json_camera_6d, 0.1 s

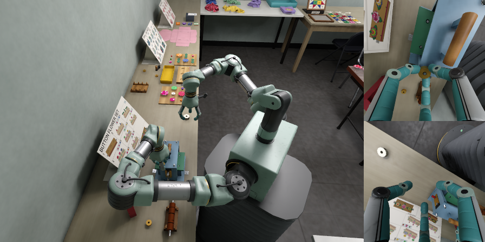R 44 -30 1201, 1 70 72, -8 71 -70, 57, tips 0 -37 147, 31 18 147, -32 19 147. L -99 211 1060, 6 65 76, 73 -54 41, 20, tips 0 18 146, 13 -10 146, -18 -6 146. Base. Camera 1056, 0 -71 -70
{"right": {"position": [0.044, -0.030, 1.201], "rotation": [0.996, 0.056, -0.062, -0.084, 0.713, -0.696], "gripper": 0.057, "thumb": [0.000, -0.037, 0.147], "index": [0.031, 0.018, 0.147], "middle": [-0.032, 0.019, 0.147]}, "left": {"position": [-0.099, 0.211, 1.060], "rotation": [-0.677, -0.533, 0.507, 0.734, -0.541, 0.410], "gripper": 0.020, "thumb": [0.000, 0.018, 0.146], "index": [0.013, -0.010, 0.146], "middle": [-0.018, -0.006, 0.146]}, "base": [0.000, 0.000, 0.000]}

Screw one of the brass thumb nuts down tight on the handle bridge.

{"right": {"position": [0.044, -0.030, 1.201], "rotation": [0.996, 0.056, -0.062, -0.084, 0.713, -0.696], "gripper": 0.058, "thumb": [0.000, -0.037, 0.147], "index": [0.032, 0.018, 0.147], "middle": [-0.032, 0.019, 0.147]}, "left": {"position": [-0.098, 0.212, 1.059], "rotation": [-0.657, -0.545, 0.520, 0.751, -0.528, 0.396], "gripper": 0.006, "thumb": [0.000, 0.003, 0.139], "index": [0.000, 0.005, 0.137], "middle": [0.006, -0.002, 0.135]}, "base": [0.000, 0.000, 0.000]}
